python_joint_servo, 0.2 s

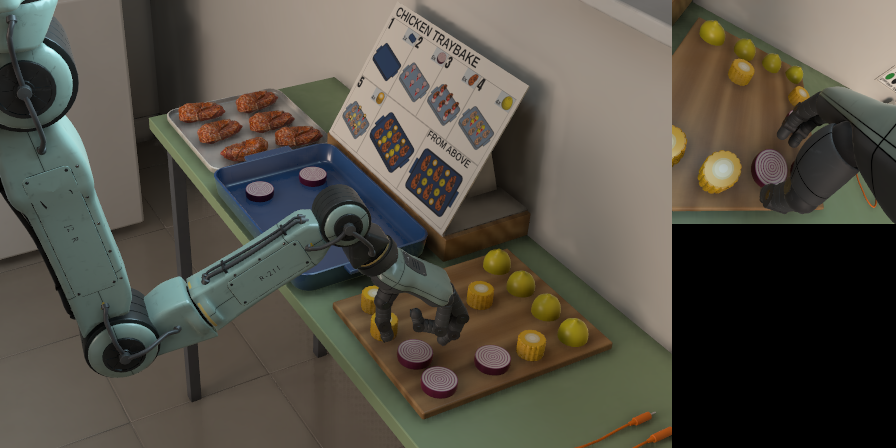R joints -2 4 114 -9 -83 13, 589 5 916, 0 0 -100, 98 -21 0, 65, tips 20 14 148, 31 98 150, 8 98 150, -13 48 80. Torso joints 705. Base. Camera 110 -1057 1900, 26 79 -56, 96 -29 2
arm.servo_j([-0.033, 0.076, 1.994, -0.149, -1.445, 0.219])
arm.gripper.move(0.065)
arm.move_thumb(0.020, 0.014, 0.148)
arm.move_index(0.031, 0.098, 0.150)
arm.move_middle(0.008, 0.098, 0.150)
arm.move_ring(-0.013, 0.048, 0.080)
torso.move(0.705)
base.move(0.000, 0.000, 0.000)

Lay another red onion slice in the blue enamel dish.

arm.servo_j([-0.033, 0.056, 1.954, -0.151, -1.383, 0.228])
arm.move_index(0.031, 0.097, 0.150)
arm.move_middle(0.008, 0.099, 0.150)
